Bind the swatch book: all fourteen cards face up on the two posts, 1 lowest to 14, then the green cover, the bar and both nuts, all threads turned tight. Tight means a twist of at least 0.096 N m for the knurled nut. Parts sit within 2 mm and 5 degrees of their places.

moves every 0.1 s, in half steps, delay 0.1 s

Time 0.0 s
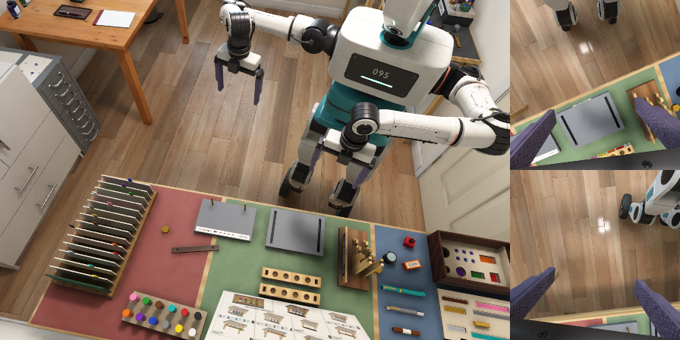C558 R495691448500600500590500457128e488657515 L571699373500600500590500457128e646631365

hold
B500500498
B501500491
B502500482
B503500473
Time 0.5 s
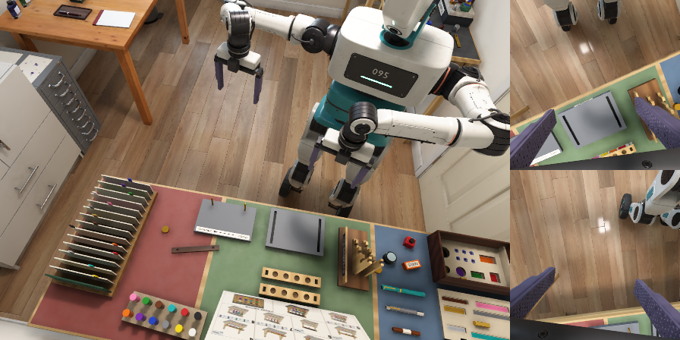C558 R495691450500600500590500456128e488657516 L569699374500600500590500456128e645631365

L498500501 B504500464
R499500503 B505500456
B506500449
Re503498501 B507499442
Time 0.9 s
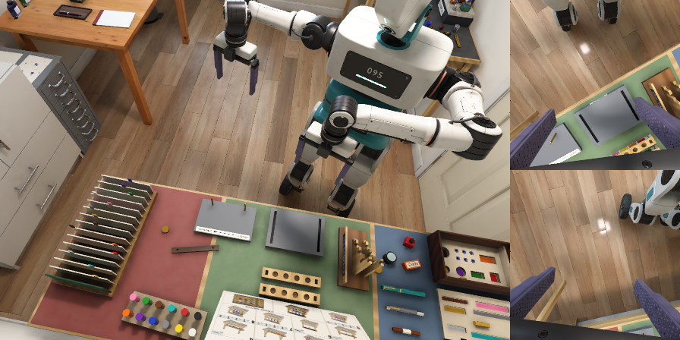C558 R492691466500600500583500444128e495657533 L555699380500600500583500444128e627631360

B507499436
R501500502 L498500501 B508500431
B508500427
L500500500 B508499424
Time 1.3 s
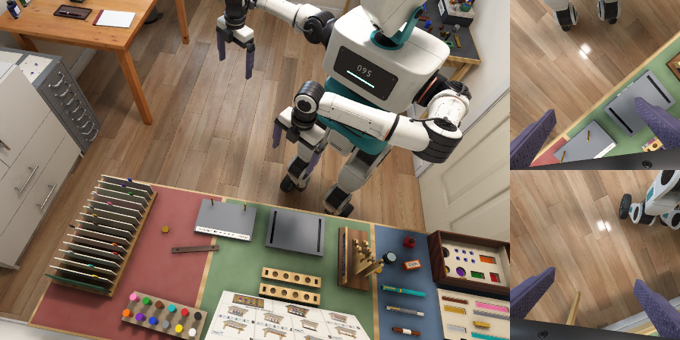C558 R491691487500600500571500429128e505657549 L538699391500600500571500430128e609631358

Re503496501 B509499422
B509499420
L500500500 B509500420
B509500421
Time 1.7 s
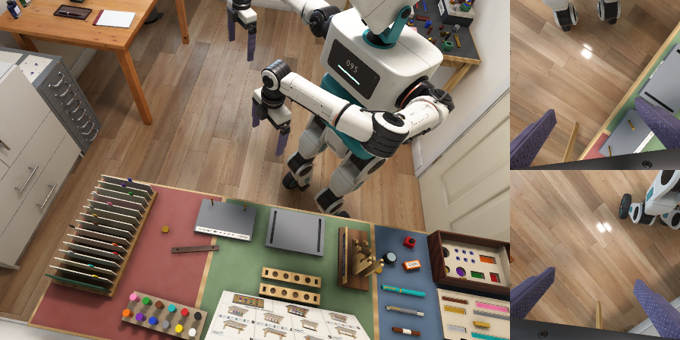C558 R498691518500600500549500413128e531657576 L516699413500600500549500413128e573631363

B509499423
B508499426
B508499430
B507500434
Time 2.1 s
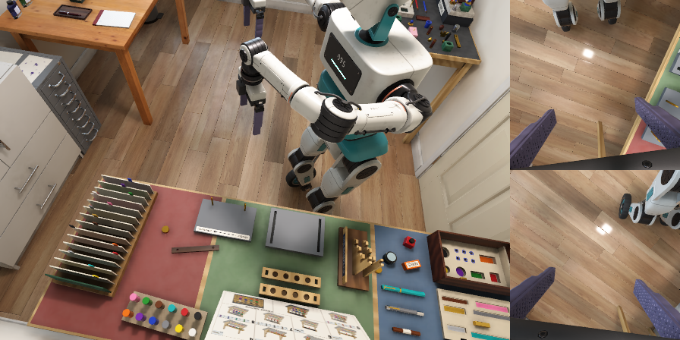C558 R509691541500600500528500404128e555657591 L503699435500600500528500404128e547631374

B507500440
B506500447
B505500454
B504500461
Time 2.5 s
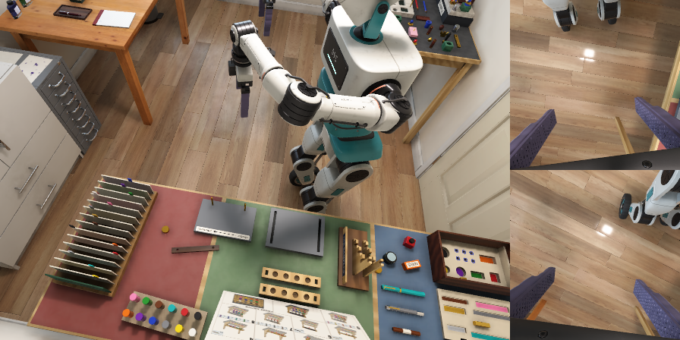C558 R521691556500600500511500401128e575657598 L497699452500600500512500401128e530631385

R499500498 L501500497 B504500470
B503500479
B501500487
R500500500 B501500495
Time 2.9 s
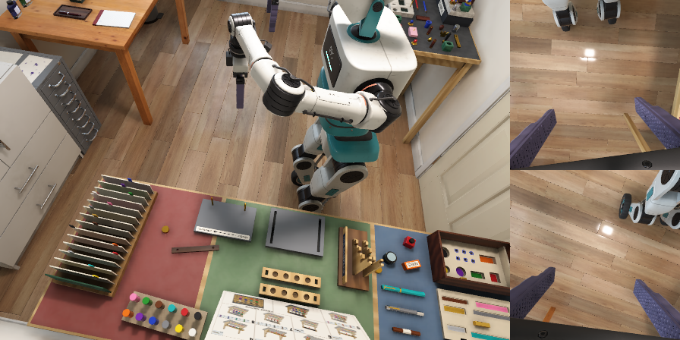C558 R527691562500600500504500400128e583657600 L496699460500600500504500400128e523631390

B506500500
L499500498 B514500501
B523500500
B531500500
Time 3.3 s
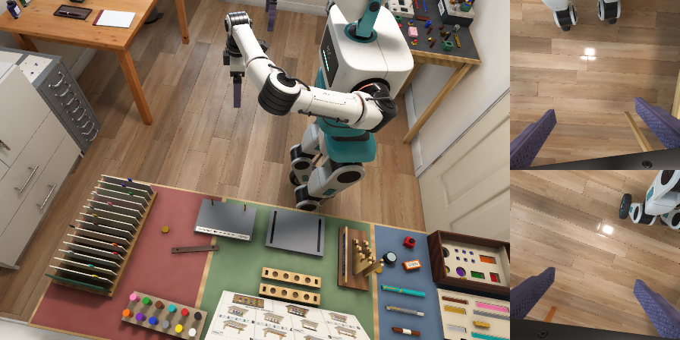C558 R521691562500600500504500400128e578656599 L491699459500600500504500400128e518631390

B538500500
R497500499 B545500500
B552500500
B557500500
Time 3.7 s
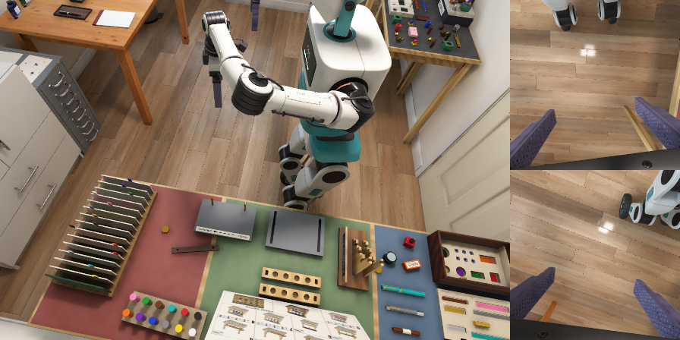C558 R502691561500600500504500400128e558656599 L471699459500600500504500400128e498631389

B561500501
B565500501
B568500500
B569500500
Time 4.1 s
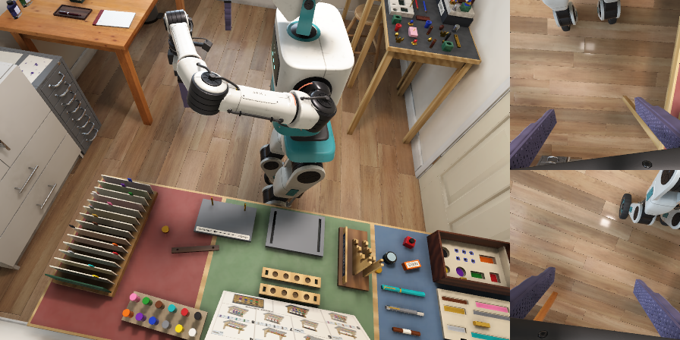C558 R473691559500600500504500400128e529656597 L442699457500600500505500400128e470631387

B568500500
B567500500
B566500500
B563500501
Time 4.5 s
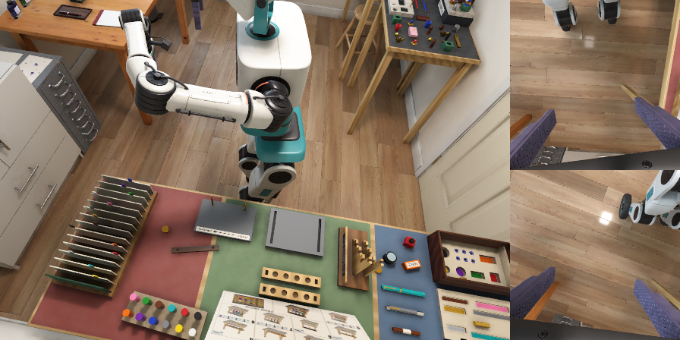C558 R443691558500600500504500400128e499656596 L412699456500600500505500400128e440631386

B559500501
B554500500
B548500500
B541500500
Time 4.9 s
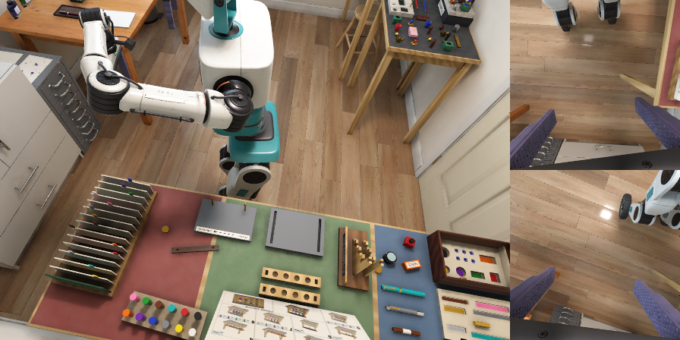C558 R418691557500600500504500400128e475656595 L388699455500600500505500400128e416631385

B533500500
B526500500
B518500500
B509500500
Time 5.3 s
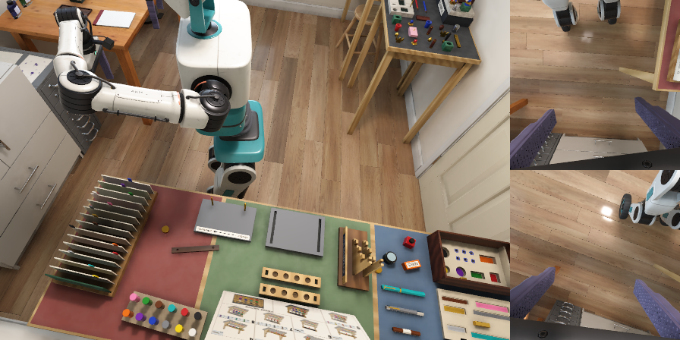C558 R406691556500600500504500400128e463656594 L376699454500600500505500400128e404631384

hold
hold
hold
hold
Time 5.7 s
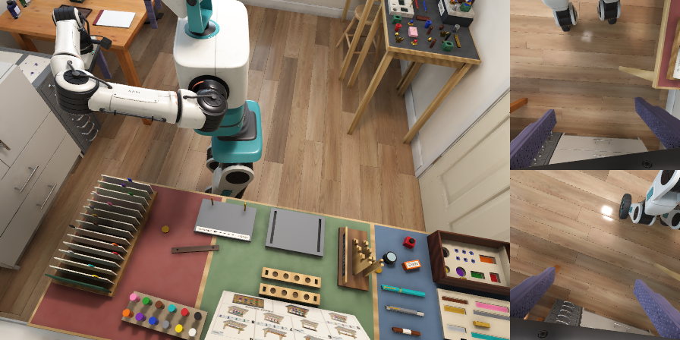C558 R406691556500600500504500400128e462656594 L376699454500600500505500400128e403631384

hold
hold
hold
B500500504
B501500511
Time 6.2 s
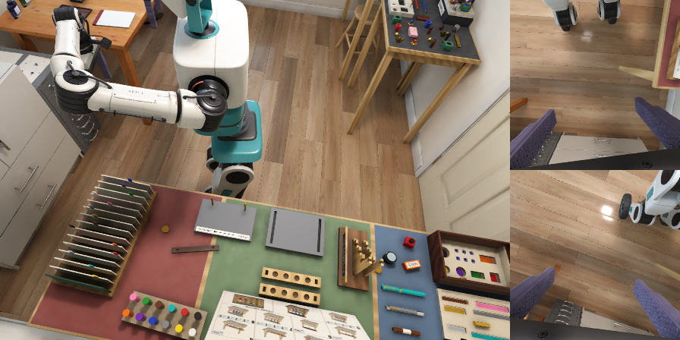C558 R406691556500600500505500400128e462656594 L375699454500600500505500400128e403631384

B502500518
B502500525
B503500533
R499500498 B504500540
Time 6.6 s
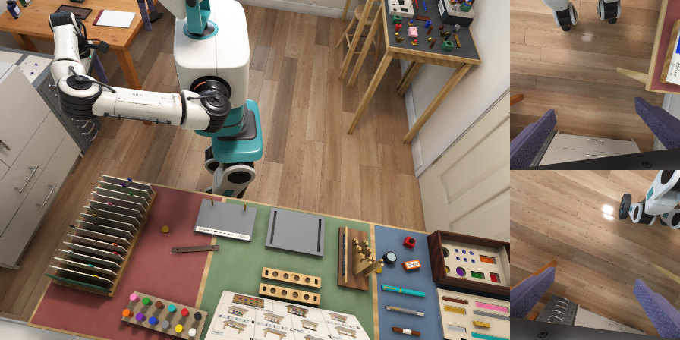C558 R397691550500600500512500401128e450656592 L375699445500600500513500401128e408631378

L499500498 B504500547
B504500553
L501500497 B505501558
B506501563
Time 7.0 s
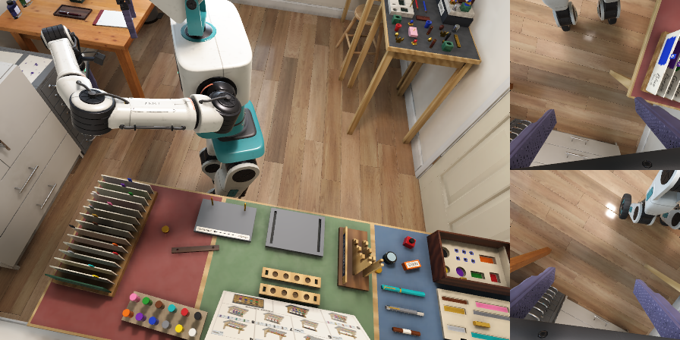C558 R384691537500600500526500403128e434655587 L376699430500600500526500403128e416631369

B506500567
R497500499 B506500571
B507500575
B507501578
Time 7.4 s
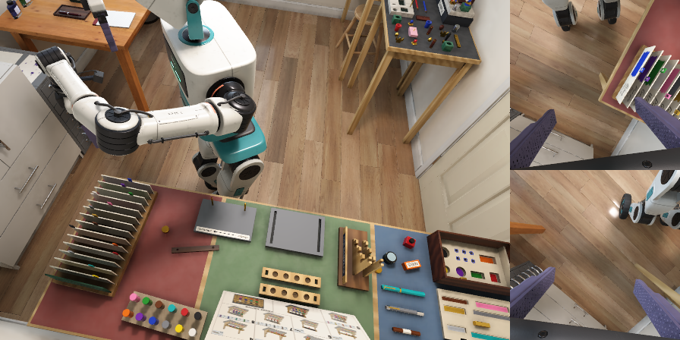C558 R364691509500600500548500412128e398654568 L383699404500600500548500413128e439631354

B507501580
B507501581
B508500582
B508500582
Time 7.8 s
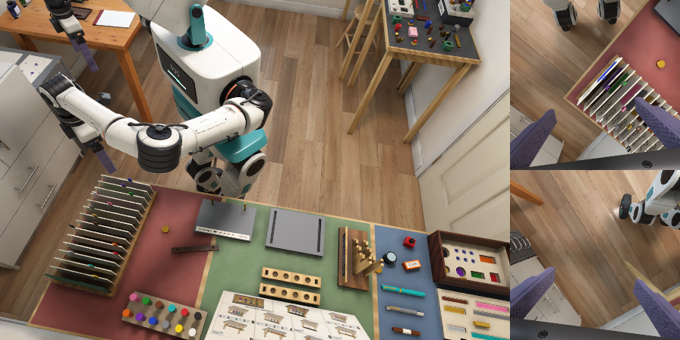C558 R352691477500600500569500427128e370654543 L396699379500600500569500427128e463631344

B507500581
B507501579
B507501577
B507501575
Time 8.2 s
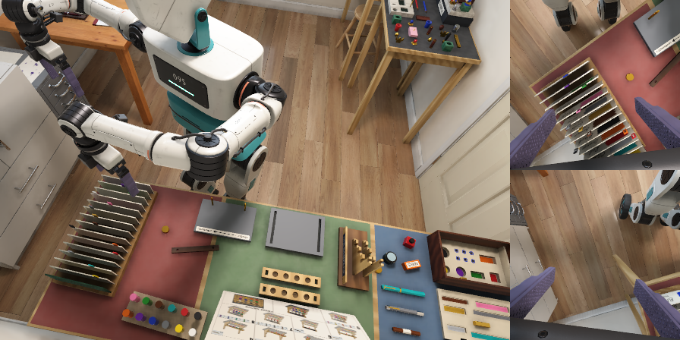C558 R348691443500600500584500446128e350654511 L415699359500600500584500446128e488631342

B506500571
B506500567
B505500562
B505500557
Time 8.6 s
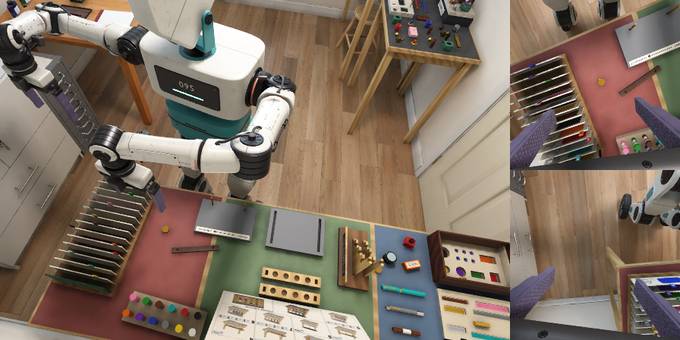C558 R352691414500600500594500465128e339654481 L434699346500600500594500465128e509631345

B505500552
R501500502 B504500545
B503501538
B503501532
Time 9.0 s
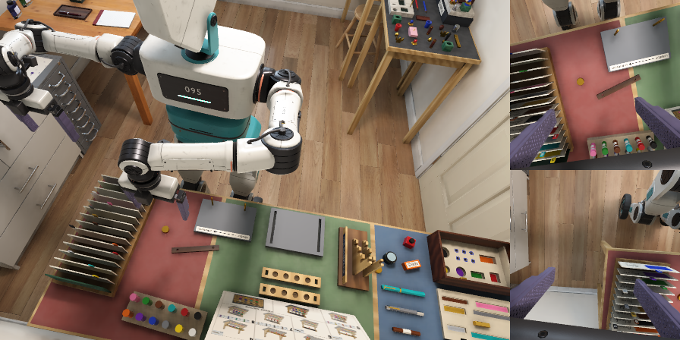C558 R357691397500600500597500477128e335655464 L447699340500600500597500478128e521631348

L498500501 B503500525
B502499517
R497500503 L496500501 B501500510
hold
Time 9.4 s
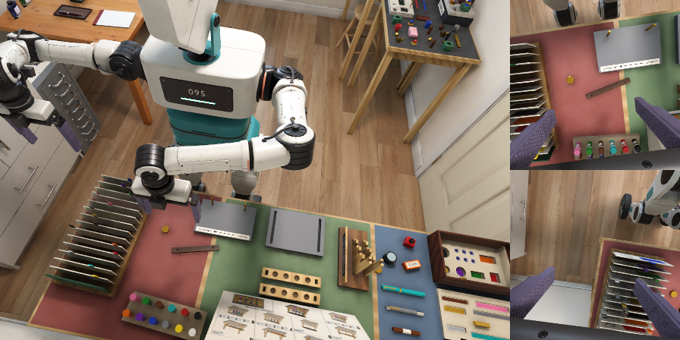C558 R360691388500600500599500484128e334656451 L454699338500600500599500484128e528631351

hold
hold
hold
R502504493500504500460 L503504503500496500465
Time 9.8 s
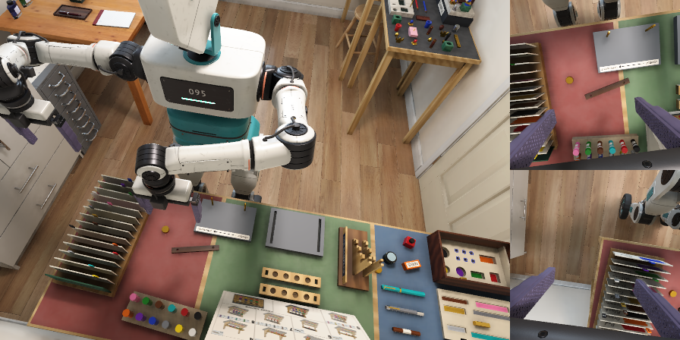C558 R360691388500600500599500484128e335656451 L454699338500600500599500485128e528631351

R503510484500512500460 L508508506500490500500
R505518473500522500460 L516516509500480500500
R506524462500530500500 L522522516500472500500
R508528455500534500460 L525526519500466500500
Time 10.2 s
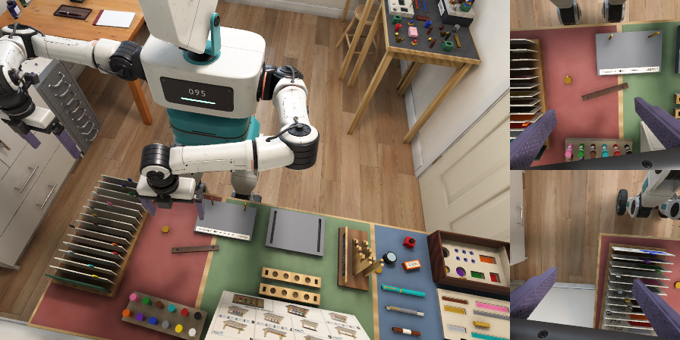C558 R361695383500600501595501469101e335644451 L457702340500600500600500499105e532631351

R510530450498536501460 L527526518500464500500
R508530449497536499460 L527526518502466499500
R508528451497536499460 L525528519502466499500
R508530451498536501469 L525528519500464500500
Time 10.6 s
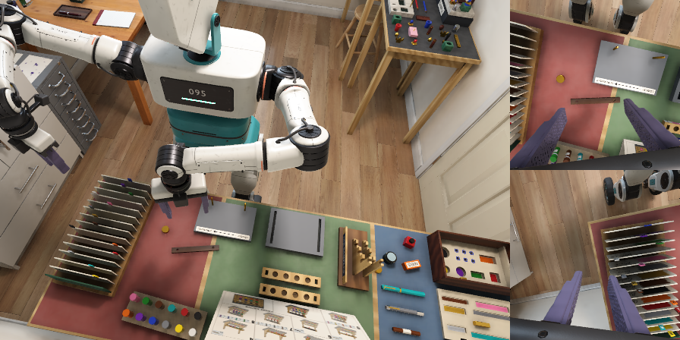C558 R363701372500600501583501445022e339629442 L463708344500600500597500526093e537632351

R510530450498538501500 L528526520500464500500
R510530450497538499500 L528526520500464500500
R508530451497536499500 L527526518500464500500e525498504
R508530451497536499500 L525528519500466500500e525498504
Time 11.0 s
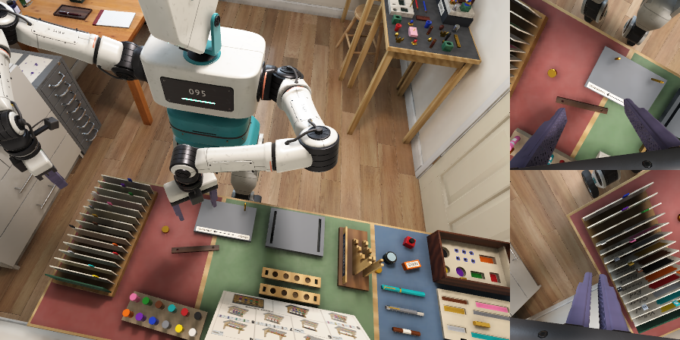C558 R365708361500600501564501423011e343621430 L469714349500600500586500551093e543632352

R508530451497536499500 L525526519500466500500e522500503
R508530451498536501500 L527526518502464499500e522502503
R508530451500536500500 L527528518502464499500
R508530451500536500500 L525528519500466500500
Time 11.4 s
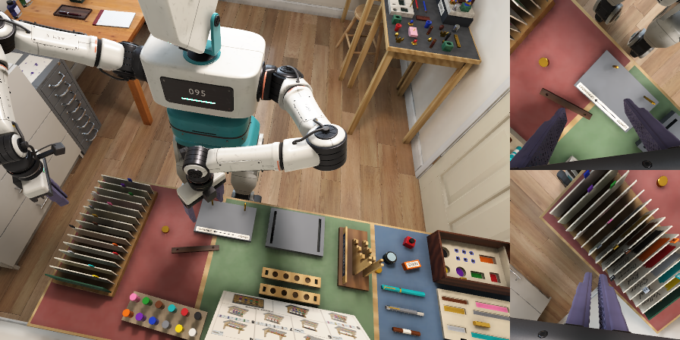C558 R367715350500600501540501409011e349619417 L475720353500600500569500573093e548633352

R509528452498536501500 L528526520500464500500
R509530452498536501500 L528526520500464500500
R509530452497536499500 L528528520500466500500
R508530451497536499500 L525528519500466500500
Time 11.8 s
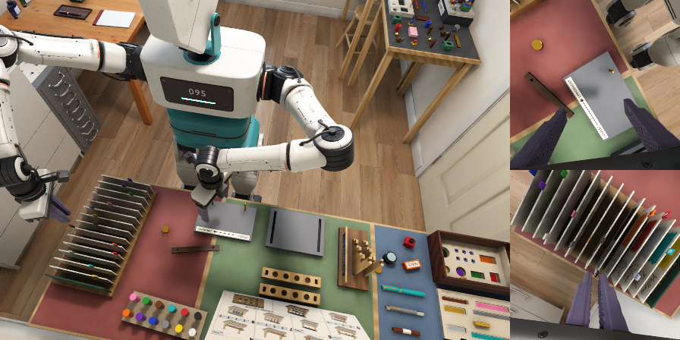C558 R370722340500600501513501401011e354621405 L481726357500600500547500588093e552634353

R508530451498536501500 L525526519500464500500
R508528455500534500500 L525524517500466500500
R508526457500532500500e517528463 L524524515502470499500e516504503
R506520468498524501500e506528475 L517518513502478499500
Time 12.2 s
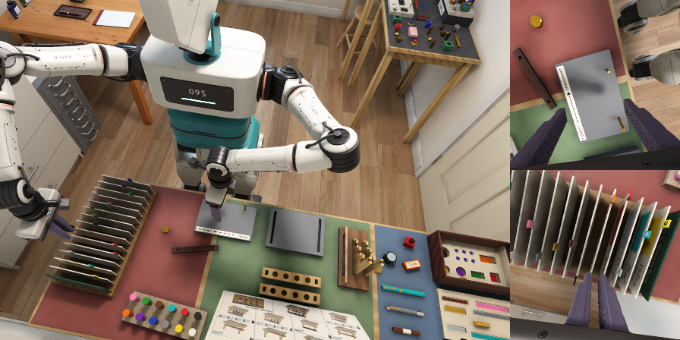C558 R372728329500600501487501401011e360625394 L487732361500600500523500597093e556636354

R502512480498514501500e501518489 L509510508500486500500
R499504492 L506504504
L503502501500498500500
R500500500500500500500
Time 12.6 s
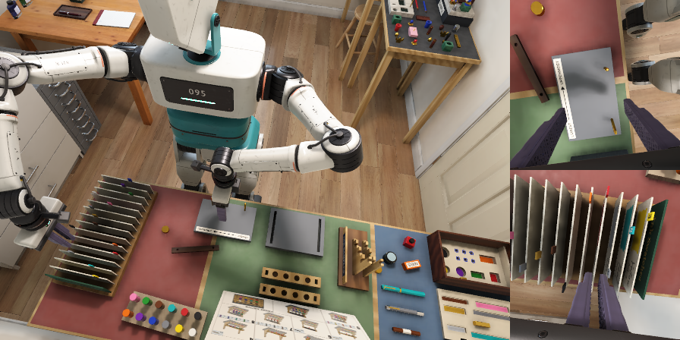C558 R372730327500600500481500402011e360628393 L488733362500600500516500599093e557636354

R500500500
R500502500
R501512502
R501524502
R499540503
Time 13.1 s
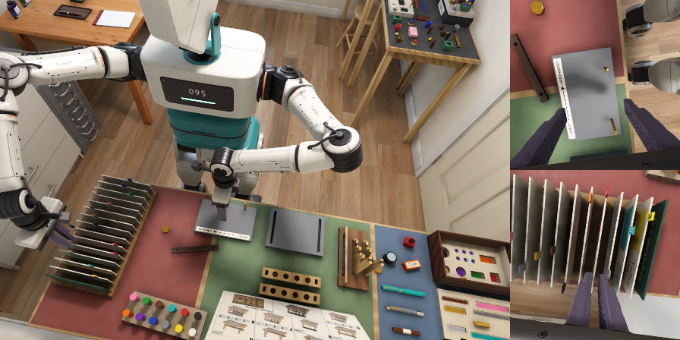C558 R372731327500600500480500402011e360629392 L488733362500600500516500599093e557637354

R498548501
R501544502500502500500
R500530500
R500514500
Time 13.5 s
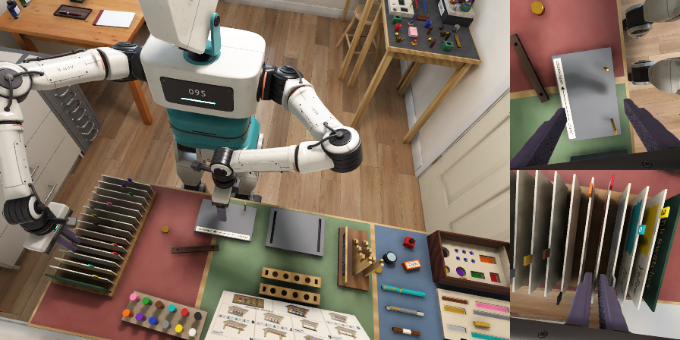C558 R372740327500600501480501402011e360633390 L488733362500600500516500599093e557637354

R500504500
hold
R500500500499500498489
hold
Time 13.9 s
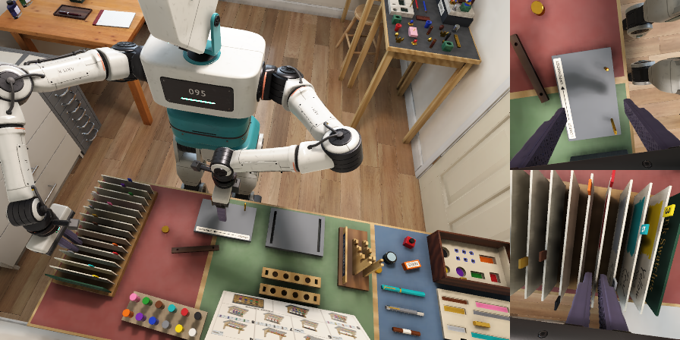C558 R372742327500600500479500402011e360634390 L488733362500600500516500599093e557637354

R500500500500500500500
hold
hold
hold
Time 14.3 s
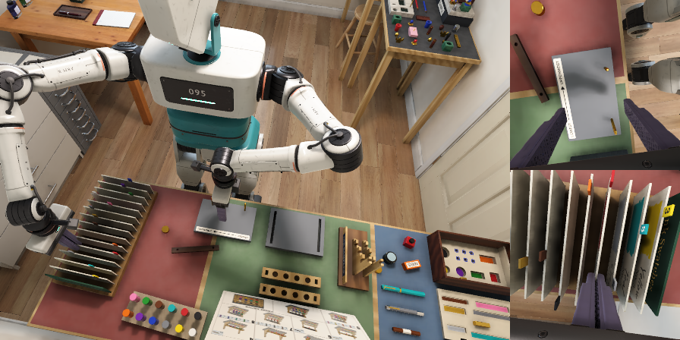C558 R372742327501600500479500402002e360634390 L488733362500600500516500599093e557637354

R500482500
R500460500
R500428500
R501400502
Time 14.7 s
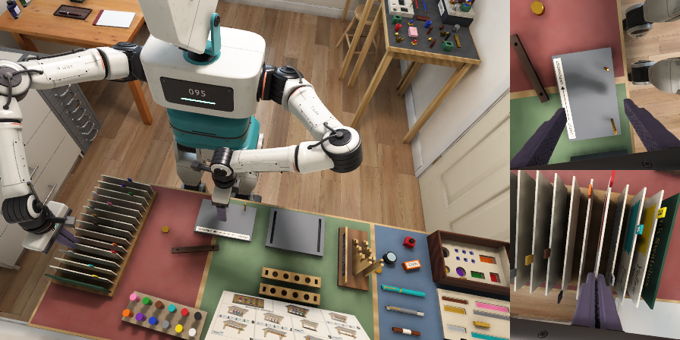C558 R372733327500600500479500402002e360629392 L488733362500600500516500599093e557637354

R501388510
R500392523
R503408552
R505426581
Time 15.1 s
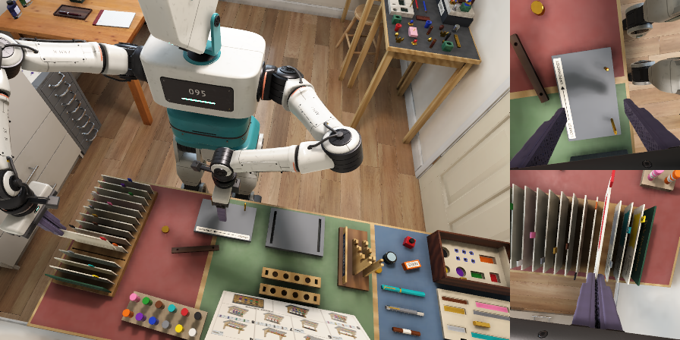C558 R372710333500600499480500402002e358617403 L488733362500600500516500599093e557637354

R505438600
R505444608
R505448608
R505454600e469508595
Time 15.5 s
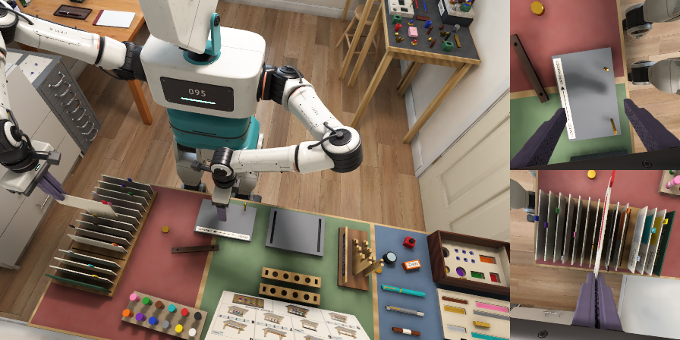C558 R373697356500600499480499402002e350612426 L488733362500600500516500599093e557637354

R503466575
R501480546
R501490521
hold
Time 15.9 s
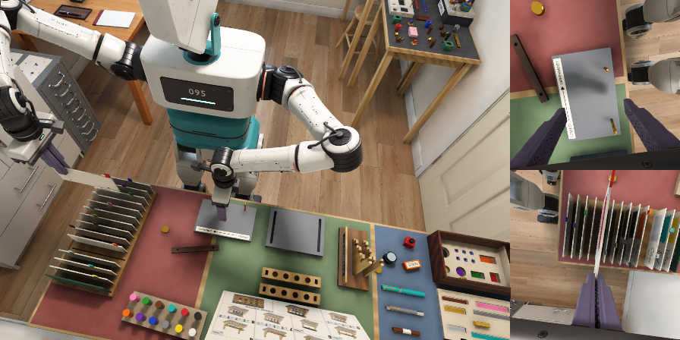C558 R374691367500600500479500402002e347614437 L488733362500600500516500599093e557637354

hold
hold
R498506511
R495512527
